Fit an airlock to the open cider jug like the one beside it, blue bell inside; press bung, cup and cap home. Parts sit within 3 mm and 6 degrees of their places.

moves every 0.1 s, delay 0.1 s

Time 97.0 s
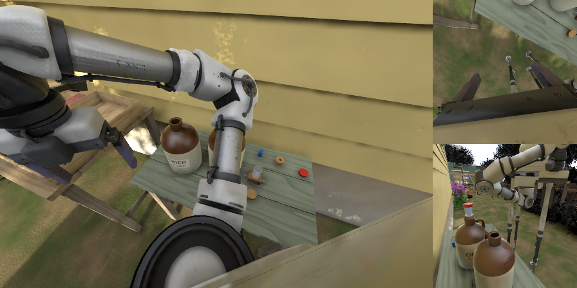C549 R440563287500600500596500529110e509546330

hold
R500497500
R500491500e500491500
R500482500e500482500
R500475500e500476500
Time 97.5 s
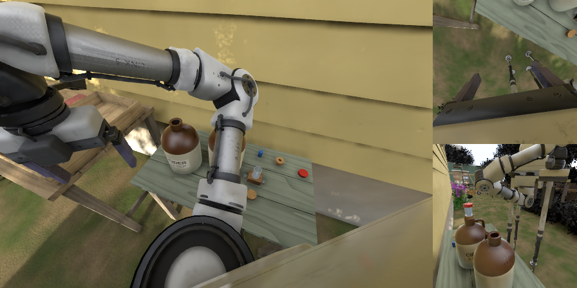C549 R440563287500600500596500529110e509547329

R500473500e499475499
R500475500e499476499
R500478500e500478500
R500482500e500480501
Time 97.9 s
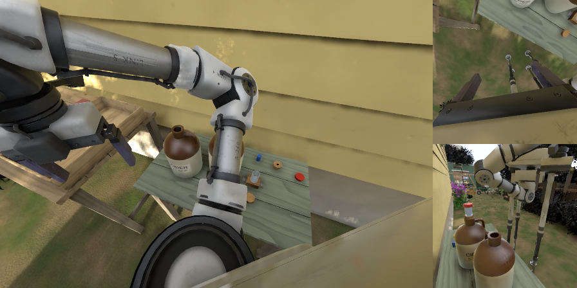C549 R440562287500600500596500529110e509546329

R500487500e501484501
hold
hold
hold
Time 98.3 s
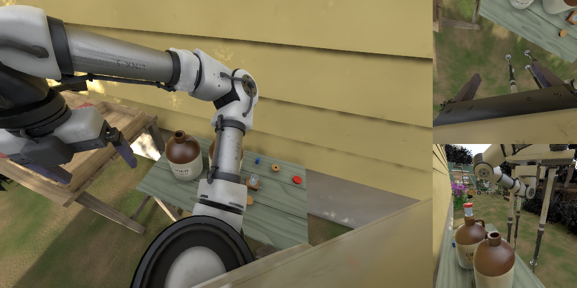C549 R440563287500600500596500529110e509546330

hold
hold
R504506505500502500460e513498497
R509513512500504500460e529496492
R519523520500507500460e551495483
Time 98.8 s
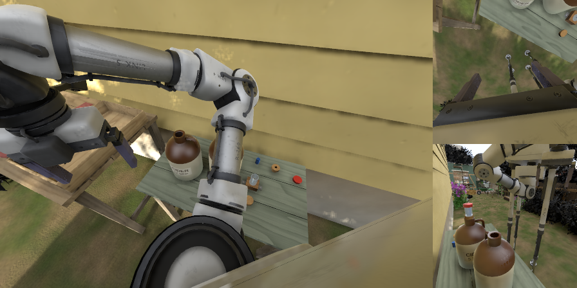C549 R441564287500600500596500528110e511546329

R528530525500511500500e564497475
R536533527500514500464e565506472
R540531526500516500500e563508467
R543528524500517500500e560511463
